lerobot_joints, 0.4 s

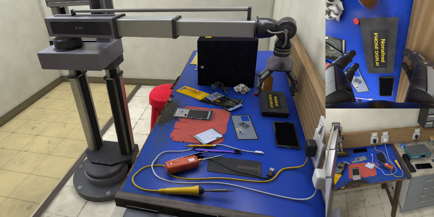R joints -83 256 288 0 -91 -7, 174 1011 837, 0 -2 -100, 0 100 -2, 109, tips 18 -63 147, 18 63 147, -18 63 147, -18 -62 147. Torso joints 753. Camera 1207 865 1343, -82 -27 -50, -27 96 -8
{"j1.pos": -83.0, "j2.pos": 255.5, "j3.pos": 287.8, "j4.pos": 0.0, "j5.pos": -91.0, "j6.pos": -6.8, "grip.pos": 87, "thumb_x.pos": 18.4, "thumb_y.pos": -62.7, "thumb_z.pos": 146.6, "index_x.pos": 18.4, "index_y.pos": 62.5, "index_z.pos": 146.9, "middle_x.pos": -18.4, "middle_y.pos": 62.6, "middle_z.pos": 146.8, "ring_x.pos": -18.4, "ring_y.pos": -62.2, "ring_z.pos": 146.9, "t1.pos": 753.0}

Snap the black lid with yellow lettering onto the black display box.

{"j1.pos": -83.0, "j2.pos": 255.6, "j3.pos": 287.9, "j4.pos": 0.0, "j5.pos": -91.0, "j6.pos": -6.8, "grip.pos": 87, "thumb_x.pos": 18.4, "thumb_y.pos": -62.9, "thumb_z.pos": 146.5, "index_x.pos": 18.4, "index_y.pos": 62.8, "index_z.pos": 146.8, "middle_x.pos": -18.4, "middle_y.pos": 63.2, "middle_z.pos": 146.7, "ring_x.pos": -18.4, "ring_y.pos": -62.4, "ring_z.pos": 146.9, "t1.pos": 781.6}
